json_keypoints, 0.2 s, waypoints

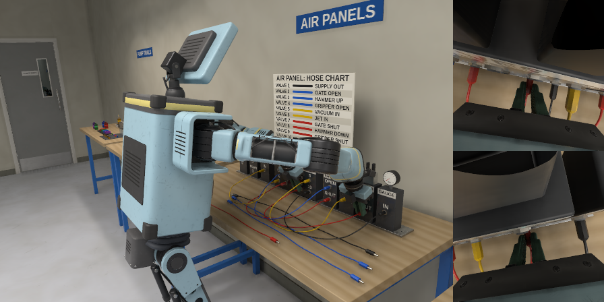R 586 -382 904, 36 0 -93, 1 -100 0, 12. L 582 -44 903, 38 -2 -92, 1 -100 3, 12. Base. Camera -471 -1133 1471, 51 82 -24, 84 -54 -5
{"right": {"points": [542.1, -382.2, 1015.4, 585.7, -366.5, 903.5, 586.0, -398.1, 903.7]}, "left": {"points": [536.5, -41.3, 1013.7, 582.5, -60.0, 903.3, 582.2, -28.3, 902.4]}, "base": [0.0, 0.0, 0.000]}

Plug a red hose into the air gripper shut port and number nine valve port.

{"right": {"points": [540.9, -381.7, 1015.6, 584.2, -358.1, 903.7, 585.0, -404.7, 903.9]}, "left": {"points": [534.8, -40.9, 1014.0, 580.6, -66.9, 903.8, 580.5, -21.3, 902.5]}, "base": [-0.1, 0.0, 0.000]}
